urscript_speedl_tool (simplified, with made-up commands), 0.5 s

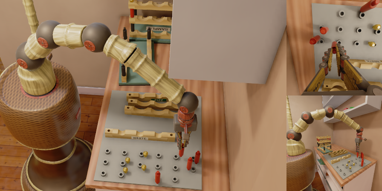R 162 1348 892, 1 100 0, -100 1 -1, 9. Base. Camera 1484, 0 76 65, 100 1 0

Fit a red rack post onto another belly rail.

speedl(in_tool([-0.160, 0.112, -0.071, 0.00, 0.00, 0.00]), a=5)
rq_move(255)
set_base([0.000, 0.000, 0.000])
